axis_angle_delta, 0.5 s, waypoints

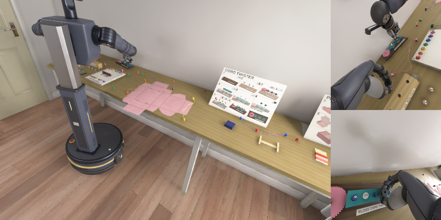R 615 -129 57, 1 0 -100, 42 -91 0, 16, tips 15 31 124, 23 62 125, 5 62 124, -10 42 56, -22 41 51. L 520 170 133, 1 0 -100, -70 71 -1, 19, tips 15 -30 125, 24 -63 125, 6 -64 126, -9 -41 62, -21 -39 57. Base. Camera -1022 -819 723, 80 12 -59, 20 -98 8

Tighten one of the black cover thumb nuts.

right position: -0.1 0.1 0.4; rotation: -0.18 0.98 0.11 0.5; gripper: 1.8; thumb: 0.0 -0.2 0.0; index: 0.0 0.2 0.0; middle: 0.0 0.2 0.0; ring: 0.0 0.0 0.1; little: 0.0 0.0 0.0
left position: 0.1 0.0 0.0; rotation: 0.16 0.47 0.87 0.5; gripper: 0.4; thumb: 0.0 -0.3 -0.1; index: 0.0 0.2 -0.1; middle: 0.0 0.2 0.0; ring: 0.0 0.0 0.0; little: 0.0 0.0 0.0
base: 0.0 0.0 0.0
